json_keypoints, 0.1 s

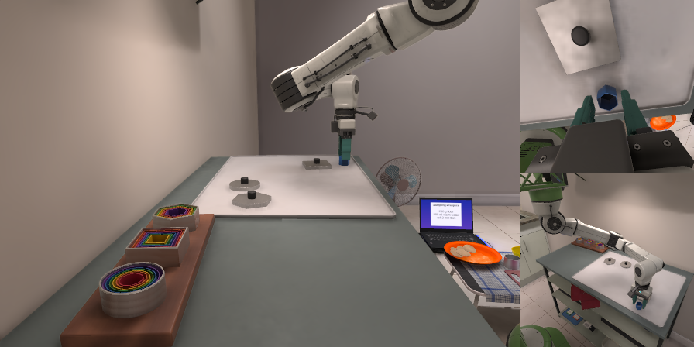R 536 -427 38, 0 0 -100, 25 -97 0, 44. Base. Camera 446 818 289, 29 -92 -25, -96 -29 -3
{"arm": {"points": [536.5, -427.1, 158.5, 528.1, -396.0, 38.5, 543.9, -458.3, 38.5]}, "base": [0.0, 0.0, 0.000]}

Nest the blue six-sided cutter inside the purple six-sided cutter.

{"arm": {"points": [536.6, -427.0, 158.2, 530.5, -404.8, 38.2, 541.8, -449.6, 38.2]}, "base": [0.0, -0.1, 0.000]}
